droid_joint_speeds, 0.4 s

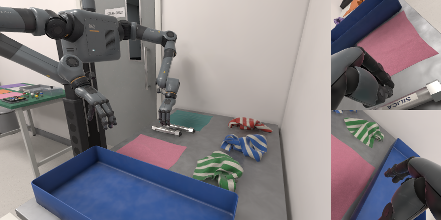R joints -29 92 -19 137 10 -41 80, 398 -312 1001, 0 0 -100, 100 0 0, 96, tips 17 -13 122, 29 106 123, 6 107 125, -18 107 121. L joints 70 48 -111 101 81 -11 -14, 471 50 871, 0 0 -100, -16 99 0, 0, tips 17 -43 122, 24 -53 125, 6 -51 124, -13 -52 121. Torso joints 813. Base. Camera 920 -754 1260, -45 83 -32, 88 48 0

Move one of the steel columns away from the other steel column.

[-0.01, 0.01, 0.01, 0.00, 0.00, 0.00, 0.00, 0.00, 0.000, 0.000, 0.000, 0.000, 0.000, 0.000, 0.000, 0.000, 0.000, 0.000, 0.000, 0.000, 0.00, 0.01, 0.06, -0.04, 0.54, -0.08, -0.62, 0.86, -0.003, 0.046, 0.007, 0.004, -0.036, 0.004, 0.000, -0.031, 0.002, -0.001, -0.022, 0.000, -0.001, 0.000, 0.000, 0.000]
